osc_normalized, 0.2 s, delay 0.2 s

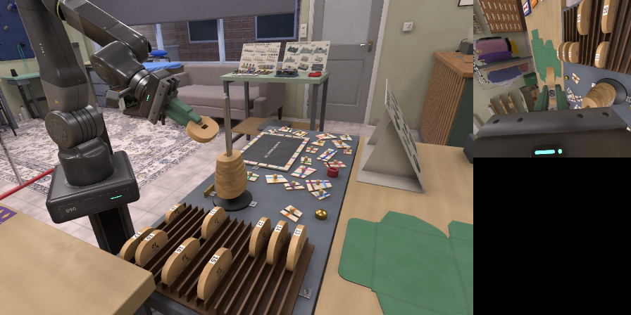R 452 260 287, 62 56 -55, -46 -31 -83, 13. Base. Camera 998 93 464, -81 40 -43, 46 89 -5

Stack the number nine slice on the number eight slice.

[-0.202, 0.203, 0.144, 0.160, -0.248, -0.064, 1.00, 0.000, 0.000, 0.000]
